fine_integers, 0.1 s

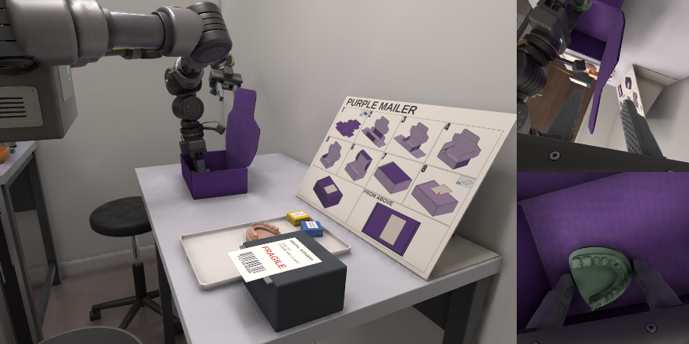R 453 75 20, 14 0 -99, -8 -100 -1, 70. L 590 190 241, -15 -81 -57, 98 -7 -17, 44. Base. Camera 221 -893 330, 39 87 -29, 92 -40 0
45332,7521,1982,-31287,1211,-2192,6988,58961,18965,24115,16813,17108,-10453,4427,0,0,0

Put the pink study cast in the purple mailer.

45350,7539,2815,-31293,1209,-2163,6988,58962,18969,24118,16811,17101,-10448,4427,-1,0,0
